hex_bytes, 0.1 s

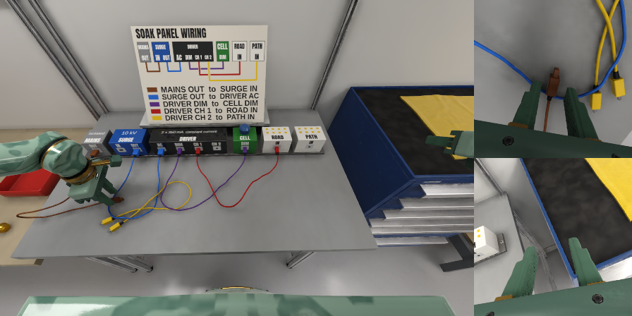R 487 328 304, 15 65 74, 98 0 -19, 40. L -385 526 263, 5 100 -1, 18 -1 -98, 30. Base. Head 0 52. Camera 563, 0 79 62, 100 0 0

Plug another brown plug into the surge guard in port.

800800800800800800A337FD8008338037FF7E2C24800800800800800
